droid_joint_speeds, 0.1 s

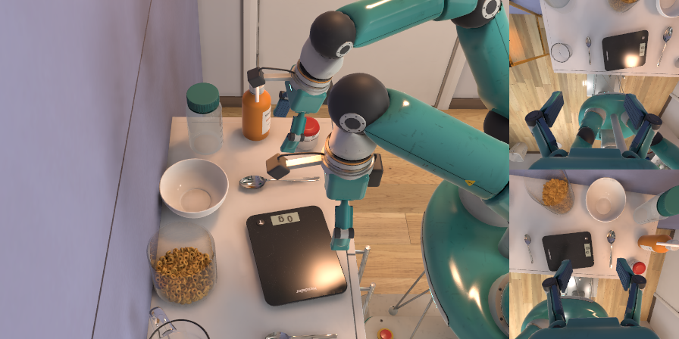R joints -27 27 74 -27 75 22, 543 -92 283, 28 -2 -96, 14 -99 6, 73. L joints -23 27 51 -20 109 17, 479 163 369, 0 0 -100, 0 -100 0, 96. Torso joints 468. Camera 609 687 1114, -1 -64 -77, -100 0 1

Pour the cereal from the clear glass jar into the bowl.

[-0.18, 0.29, 0.17, -0.51, -0.81, 0.31, 0.32, 0.00, 0.00, 0.00, 0.00, 0.00, 0.00, 0.00, 0.000]
